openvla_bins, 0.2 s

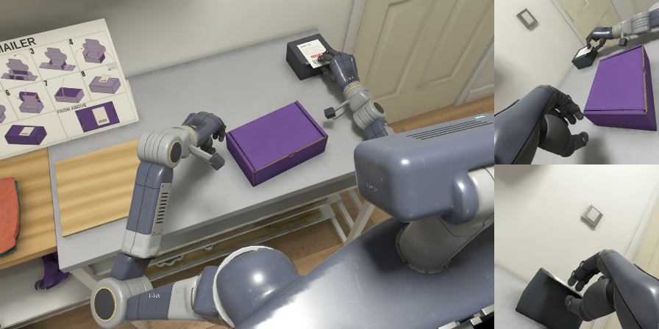R 237 -314 1213, -33 -41 85, -20 -85 -49, 14, tips 15 31 124, 24 59 126, 6 59 125, -10 40 67, -21 39 60. L -78 -53 968, 13 34 93, -41 87 -26, 20, tips 15 -29 125, 21 -64 125, 4 -65 125, -12 -65 122, -27 -67 109. Base. Camera 1715, -2 -56 -83

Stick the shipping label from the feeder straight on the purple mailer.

128 128 128 128 128 128 14 128 131 128 128 125 128 128 126 128 128 128 128 128 128 128 128 128 128 128 128 128 54 128 128 128 128 128 128 128 128 128 128 128 128 128 128 128 128 128 128
